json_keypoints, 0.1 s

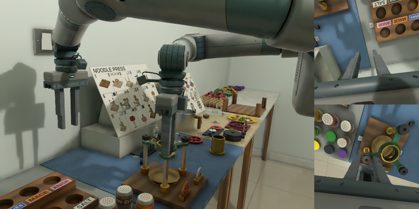R 432 163 160, 0 0 -100, 15 -99 0, 36. L 753 228 194, 0 0 -100, 12 99 0, 38. Base. Camera 151 808 449, 44 -87 -22, -89 -46 5
{"right": {"points": [432.0, 163.8, 280.3, 427.8, 191.0, 160.2, 436.1, 135.6, 160.4]}, "left": {"points": [753.4, 228.7, 313.8, 756.8, 256.9, 193.7, 749.7, 199.5, 193.9]}, "base": [0.0, 0.0, 0.000]}

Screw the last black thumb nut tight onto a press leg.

{"right": {"points": [433.6, 163.7, 280.3, 412.7, 183.1, 160.4, 452.7, 143.8, 160.2]}, "left": {"points": [753.5, 228.6, 313.8, 756.9, 256.8, 193.7, 749.8, 199.3, 193.9]}, "base": [-0.1, 0.1, 0.000]}
